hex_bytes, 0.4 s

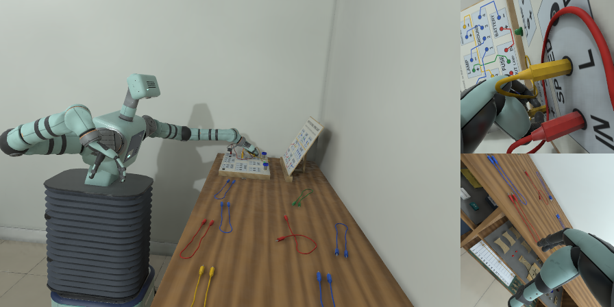R -360 353 1042, -2 99 -15, 100 1 -8, 81, tips 13 -10 103, 18 89 104, 3 90 105. L 191 503 2105, 49 67 56, -77 3 64, 1, tips 12 -30 90, 15 -48 93, 6 -38 52. Base. Camera 543, 2 23 97, 100 -7 0

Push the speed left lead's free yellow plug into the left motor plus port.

8008008008008008000008008008008008008008008008007DE7F67D1800800800FF47EE85D8457E47A284D80080D81F800800800
